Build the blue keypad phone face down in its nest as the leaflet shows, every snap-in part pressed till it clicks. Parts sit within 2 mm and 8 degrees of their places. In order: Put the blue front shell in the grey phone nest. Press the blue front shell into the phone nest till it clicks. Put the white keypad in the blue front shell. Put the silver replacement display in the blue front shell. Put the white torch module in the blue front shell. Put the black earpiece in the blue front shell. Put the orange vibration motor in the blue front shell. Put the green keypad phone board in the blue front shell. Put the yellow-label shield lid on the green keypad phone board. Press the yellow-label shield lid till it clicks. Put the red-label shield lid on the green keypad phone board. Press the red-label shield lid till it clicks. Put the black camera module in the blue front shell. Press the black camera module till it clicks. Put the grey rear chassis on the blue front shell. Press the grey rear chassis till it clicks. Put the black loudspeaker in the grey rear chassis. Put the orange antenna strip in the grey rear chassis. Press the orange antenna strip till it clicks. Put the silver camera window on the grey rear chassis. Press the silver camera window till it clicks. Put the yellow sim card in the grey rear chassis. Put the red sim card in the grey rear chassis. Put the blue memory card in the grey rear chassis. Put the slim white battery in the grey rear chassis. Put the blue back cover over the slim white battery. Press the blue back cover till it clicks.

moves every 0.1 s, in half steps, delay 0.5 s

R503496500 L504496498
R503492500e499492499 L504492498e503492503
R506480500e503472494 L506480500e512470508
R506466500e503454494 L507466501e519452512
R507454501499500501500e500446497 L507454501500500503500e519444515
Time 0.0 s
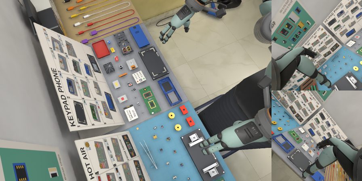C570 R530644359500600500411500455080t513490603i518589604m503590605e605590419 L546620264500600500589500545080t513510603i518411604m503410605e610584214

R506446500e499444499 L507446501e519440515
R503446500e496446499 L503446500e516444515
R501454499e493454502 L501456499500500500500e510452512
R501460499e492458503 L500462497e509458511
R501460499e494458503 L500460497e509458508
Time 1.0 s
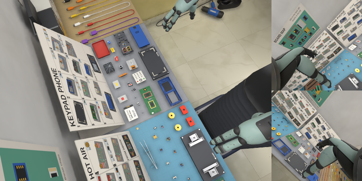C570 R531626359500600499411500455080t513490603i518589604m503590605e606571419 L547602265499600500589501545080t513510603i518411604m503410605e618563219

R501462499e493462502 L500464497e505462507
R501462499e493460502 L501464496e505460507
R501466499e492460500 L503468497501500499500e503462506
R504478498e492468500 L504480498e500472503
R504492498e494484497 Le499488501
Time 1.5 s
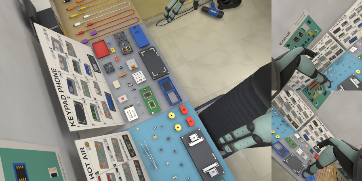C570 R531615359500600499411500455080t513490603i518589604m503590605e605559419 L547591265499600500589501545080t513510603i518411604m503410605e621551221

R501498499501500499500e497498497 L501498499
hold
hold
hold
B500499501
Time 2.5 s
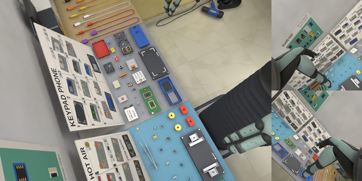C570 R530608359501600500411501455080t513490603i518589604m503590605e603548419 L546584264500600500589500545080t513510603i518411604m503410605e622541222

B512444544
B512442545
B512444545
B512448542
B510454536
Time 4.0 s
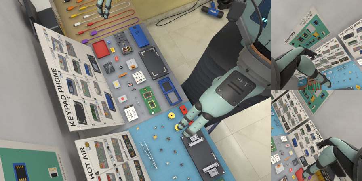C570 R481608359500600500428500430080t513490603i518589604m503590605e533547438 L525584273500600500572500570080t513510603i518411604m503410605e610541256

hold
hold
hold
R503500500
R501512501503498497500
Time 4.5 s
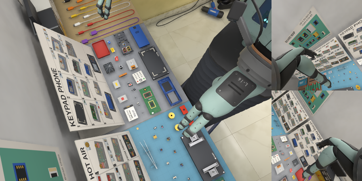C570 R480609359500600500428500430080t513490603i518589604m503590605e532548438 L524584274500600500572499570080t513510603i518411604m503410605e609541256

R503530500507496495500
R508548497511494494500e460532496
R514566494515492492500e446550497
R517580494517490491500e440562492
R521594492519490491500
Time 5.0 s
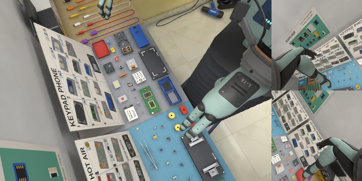C570 R481609358500600500428501430080t513490603i518589604m503590605e532548438 L525584273500600500572500570080t513510603i518411604m503410605e610541256

R528604487520488493500
R533610481518488495500
R540612477515488498500e443626473
R548610471511490499500e458638472 Le497502500
R558604463506492503500e476652467
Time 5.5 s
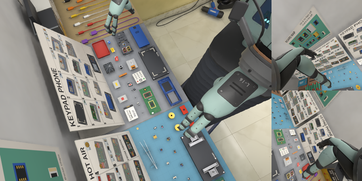C570 R484627358508599513434515426080t513490603i518589604m503590605e521558437 L525584273500600500572500570080t513510603i518411604m503410605e609541256

R564596456500496506500e495658463
R568584449496502510500e515660460
R572568444491508510500e535656456
R575552444488514510500e554648455
R574536446485518511500e573636453
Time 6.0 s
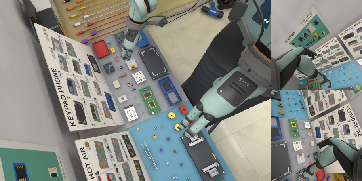C570 R494659352510595528443529423080t513490603i518589604m503590605e505590431 L525584274500600500572500570080t513510603i518411604m503410605e610541256

R568518449482522511500e586620453
R563506455482528508500e591604453
R556496462483530506500e593586455
R547488469486530506500e590568457
R539484478487530505500e582550461
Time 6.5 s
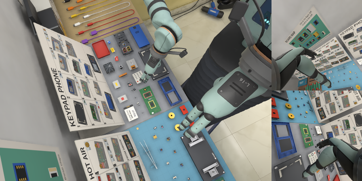C570 R512679337504598522436519426080t513490603i518589604m503590605e511633419 L525584273500600500572500570080t513510603i518411604m503410605e610541256

R529484486489526503500e571536467
R522486490492522503500
R517486496496518502500
R511490499497510500500
R506494500499504501500
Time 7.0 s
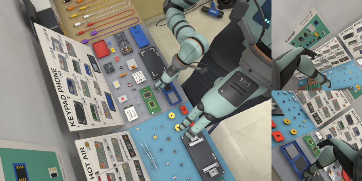C570 R526679325501600506417504444080t513490603i518589604m503590605e535659406 L525584273500600500572500570080t513510603i518411604m503410605e609541256

hold
hold
hold
hold
R503496500
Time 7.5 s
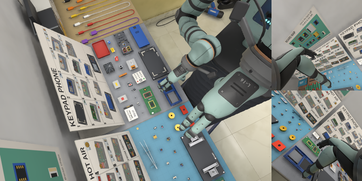C570 R531677323500600500409500459080t513490603i518589604m503590605e549666400 L525584273500600500572500570080t513510603i518411604m503410605e609541256

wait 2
R501498501
R503510503t500505501i500495501m500495500
R503526503
R501544501t500504501i500494501m500495500
R501554501t500506500i500495500m500495500
R503544503t500505500m500495500
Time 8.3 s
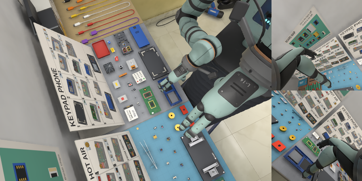C570 R531676323500600500409500459080t513490603i518589604m503590605e550666399 L525584273500600500572500570080t513510603i518411604m503410605e609541256

R503528503t500512501i500494501
R501512501t500501500i500499500
R501502501i500501500
hold
hold
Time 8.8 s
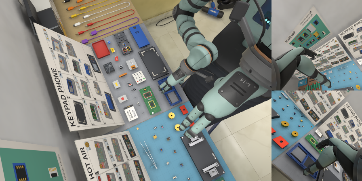C570 R531686323500600500409500459074t513496605i518581606m504583605e546664404 L525584273500600500572500570080t513510603i518411604m503410605e609541256

R504504498e491498498
R504512496
R503512497
R503510500
R503508500
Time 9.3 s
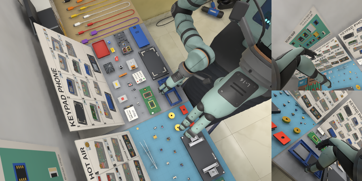C570 R531690324500600500409500459067t513500605i518579606m504580605e545664406 L525584273500600500572500570080t513510603i518411604m503410605e609541256

R503506500
R503504500
R501502501
R501500501
hold
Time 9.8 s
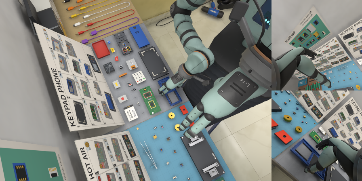C570 R531693323500600500409500459067t513500605i518580606m504580605e544663406 L525584273500600500572500570080t513510603i518411604m503410605e609541256

hold
Rt500504500i500497500m500495500
hold
Rt500504500i500497500m500495500
Rt500504500i500497500m500495500
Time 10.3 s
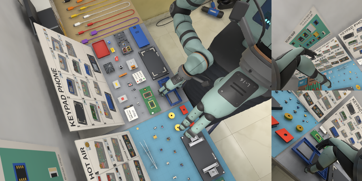C570 R531695323500600500409500459067t513500605i518580606m504580605e543663406 L525584273500600500572500570080t513510603i518411604m503410605e609541256

Rt500504500i500497500m500495500
Rt500504500i500497500m500495500
Rt500499500i500497500m499500500
Ri500496500m500501500
hold
Ri500496500
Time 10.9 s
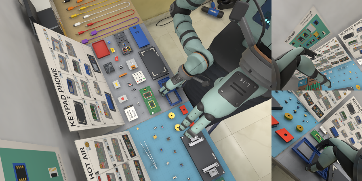C570 R531695323500600500409500459058t513504605i518576606m504574605e543663406 L525584273500600500572500570080t513510603i518411604m503410605e609541256

Rt500504500i500499500m500499500
Rt500510500i500497500m500497500
Rt500515499i500494499m500495499
Ri500492499
Rt501514499i500490499m500494499
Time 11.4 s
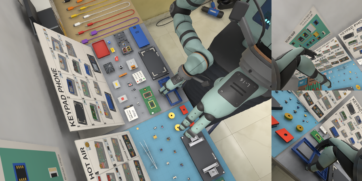C570 R531695323500600500409500459055t513504605i518571606m503572605e543663406 L525584273500600500572500570080t513510603i518411604m503410605e609541256

hold
hold
R501488501
R500476503
R496470513
R491470524
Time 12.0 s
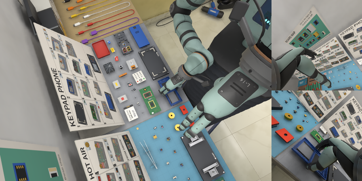C570 R531695323500600500409500459051t513507605i518571605m503571605e543663406 L525584273500600500572500570080t513510603i518411604m503410605e609541256

R485480538e486484536
R478490551e477474552
R472496566e472460572
R464498581e469444588
R462498587e469430594
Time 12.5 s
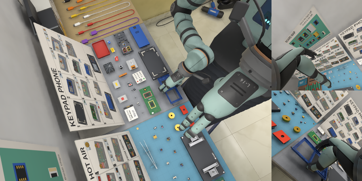C570 R530691325500600500409500459051t513507605i518571605m503571605e544663407 L525584273500600500572500570080t513510603i518411604m503410605e609541256

R463498585e473422589
R468500571e478426572
R474502555
R482508540
R490512529
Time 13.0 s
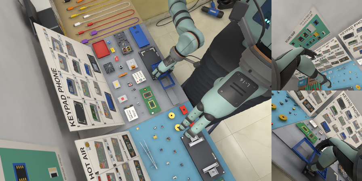C570 R522689342500600500409500459051t513507605i518570605m503571605e538654424 L525584273500600500572500570080t513510603i518411604m503410605e609541256

R496508513
hold
R503498500
hold
hold
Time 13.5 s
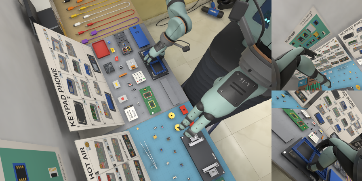C570 R515691359500600500409500459051t513507605i518570605m503571605e533636442 L525584274500600500572500570080t513510603i518411604m503410605e609541256

R503498500501500501500
R501500499504500501500
R501502499
R503504500
R503504500
R503502500
R504502501
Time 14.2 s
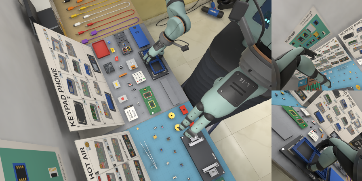C570 R514692360500600501409500459051t513507605i518570605m503571605e534635443 L525584274500600500572500570080t513510603i518411604m503410605e609541256

Rt501511500i499493500m500496500
R503500500t500504500i500498500m500499500
Rt500499500i500501500m500501500
Rt500499500i500501500m500501500
Rt500498500i500502500m500502500
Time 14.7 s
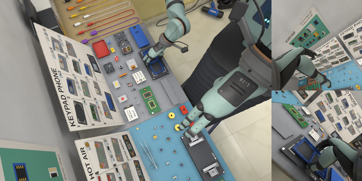C570 R514694360500600502409500459051t513507605i518570605m503571605e534636442 L525584274500600500572500570080t513510603i518411604m503410605e609541256

Rt500498500i500502500m500503500
Rt500495500i500506500m500506500
Rt500495500i500507500m500506500
Ri500505500
hold
R503494500
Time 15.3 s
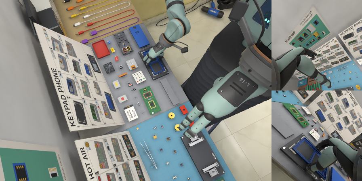C570 R514694360500600502409501459056t513504605i518573605m503573605e534636442 L525584274500600500572500570080t513510603i518411604m503410605e609541256

R503488500
R503480500
R503476500
R501476499
hold
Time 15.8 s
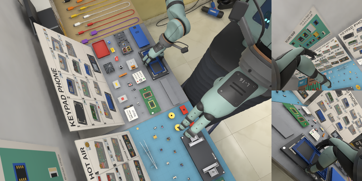C570 R514694360500600502409501459068t513499605i518580605m503579605e534636442 L525584274500600500572500570080t513510603i518411604m503410605e609541256

R501494501
hold
R503496500
Rt500502500i500497500m500497500
R503498500t500508500i500492500m500492500
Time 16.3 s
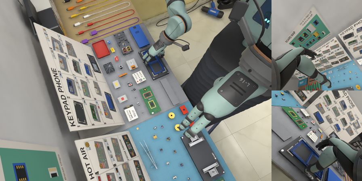C570 R514690359500600502409501459068t513499605i518580605m503579605e534635443 L525584274500600500572500570080t513510603i518411604m503410605e609541256

Rt500512500i500488500m500488500
R503500500499500499500t500502500i500499500m500499500
R503502500t500507500i500496500m500498500
R504502501499500501500t500503500i500497500m500497500
R504500501
R503500500499500499500t500502500i500498500m500498500
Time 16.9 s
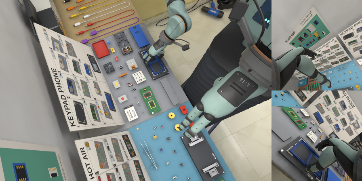C570 R514690360500600502409501459058t513504605i518574605m503574605e534635443 L525584274500600500572500570080t513510603i518411604m503410605e609541256

R503500500t500509499i500494499m500497499
R503500500t500502500i500498500m500499500
R503500500499500501500t500499500i500501500
R503502500
R501504501e494498500
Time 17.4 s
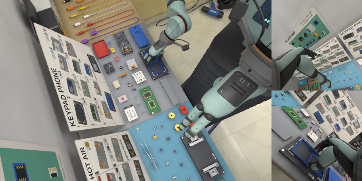C570 R515691360500600501409500459045t513510605i518568605m503568605e534635443 L525584274500600500572500570080t513510603i518411604m503410605e609541256

R501506501e494498497
R503506500t500499500
R503508500
R503512500
R503514500m500502501
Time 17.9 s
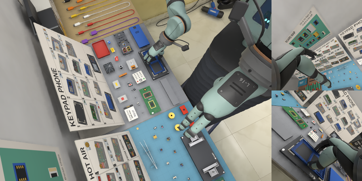C570 R515692360500600500409500459042t513513605i518567605m503567605e534635443 L525584274500600500572500570080t513510603i518411604m503410605e609541256

R503518500
R503520500
R503522503t501499500m500503501
Rm500503502
R501520501
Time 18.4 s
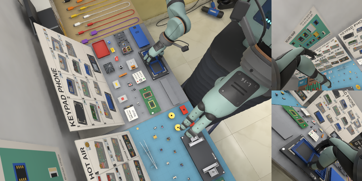C570 R514693360499600500409499459042t512512604i518567605m503566604e534635443 L525584274500600500572500570080t513510603i518411604m503410605e609541256

R501512501t501498501m501503502
R501504501t501496501i501502501m501506502
R501496501t501495501
R503488500t501494501i500503501m500507502
R501478499t501496500i500504500m500509501
R503474500t500499500i500502500m500505500
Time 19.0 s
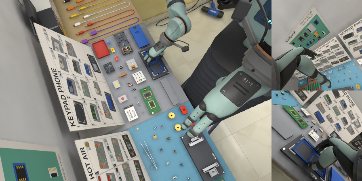C570 R515693360499600499409498459042t512512604i517567605m503566604e534635443 L526584274500600500572500570080t513510603i518411604m503410605e609541256

R506482500i500501499m500499499
hold
Rm500497499
hold
R500498500
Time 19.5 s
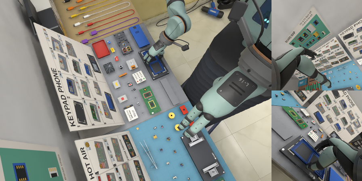C570 R514691360500600500409500459052t513507605i518571606m504573607e534634444 L525584274500600500572500570080t513510603i518411604m503410605e609541256

Rt499499500i499502501m500495499
R503496500t500493500i498508501m500482491
Rt500487499i496513499m500471476
Rt500485498i496514498m501473464
Rt500489498i498509498m500486471
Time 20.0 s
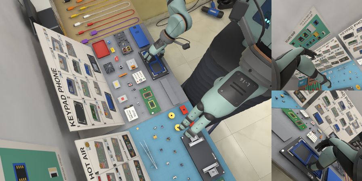C570 R515689360500600500409500459052t513507605i518572605m504571605e534634444 L525584274500600500572500570080t513510603i518411604m503410605e609541256

Ri498504499m500496484
Rm501499493
Rm501499496
Rt500505501i500498500
R492498490496500499500t500510499i500493501m500499499
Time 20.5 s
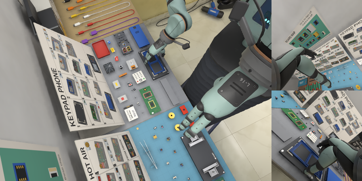C570 R515689360500600500409500459057t513493604i514587605m504539574e534634444 L525584274500600500572500570080t513510603i518411604m503410605e609541256

R479498481491498495500t500514494i500488494e477488493
R463502466484498491500t500514488i500485488e467484489
R448508453477498490500t500509495i499492497e468490482
R442514448473496489500t500498499i500502499
R444522449474496487500t500501496i500499495
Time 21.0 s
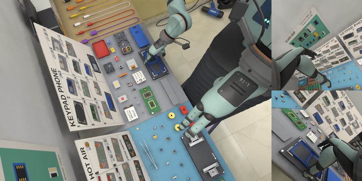C570 R514689359500600499409500459053t513495604i513585605m505537563e533634443 L525584274500600500572500570080t513510603i518411604m503410605e609541256

R457520461481498491500t500502498i501497498m500500499
R475512474486498495500t500499499i500501499m501500500
R488504486t500500499i500501499m501500500
Rt500503500i500496498m500500499
Rt500501497i500498496m499500500
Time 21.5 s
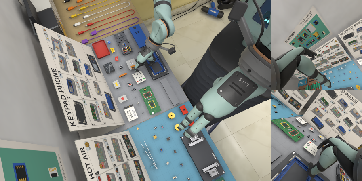C570 R501692348510598481410501456036t513506597i513573599m505537562e526632439 L525584273500600500572500570080t513510603i518411604m503410605e609541256

Rt500502500i500498500
R503498500t500499498i500501498
R507504493
R512508484499502499500
R509508487
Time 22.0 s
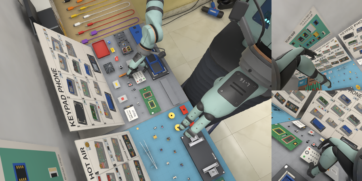C570 R496695343514595473411500455031t513509594i513569594m506537562e523633436 L525584274500600500572500570080t513510603i518411604m503410605e609541256

R505506494
R503504500
R503502500
R503500500
hold
hold
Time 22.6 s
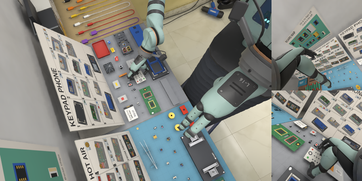C570 R497697340514595472410501456032t513508591i513570592m505536562e524636434 L525584273500600500572500570080t513510603i518411604m503410605e609541256

Rt500504499i500496500
Rt500505499i500495500
hold
Rt500505500i500495500
Rt500501500i500498499
Rt500502500m500500498
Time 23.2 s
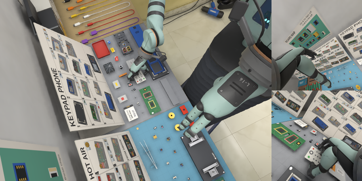C570 R497698340514595472410501456032t513508591i513570592m505536562e525637433 L525584274500600500572500570080t513510603i518411604m503410605e609541256

Rm500500497
hold
Ri500498500m500500498
hold
hold
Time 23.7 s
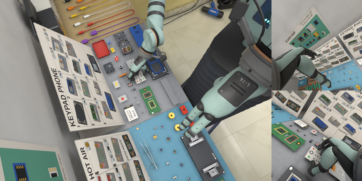C570 R497698340514595472410500456026t513512591i513566592m505536562e525637433 L525584274500600500572500570080t513510603i518411604m503410605e609541256

R503488500
R503480500
R504474501500494500500
R503472503499490501500
R506478503499482501500
R507486504501474501500
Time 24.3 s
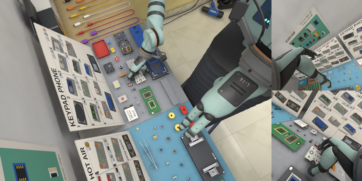C570 R497698340514595472410501456026t513512591i513566592m505537559e525637433 L525584274500600500572500570080t513510603i518411604m503410605e609541256

R507490504500470500500
R507492504500468500500
R509494502500470500500
R510494504501470499500i501497499m500500499
R509494505501470499500
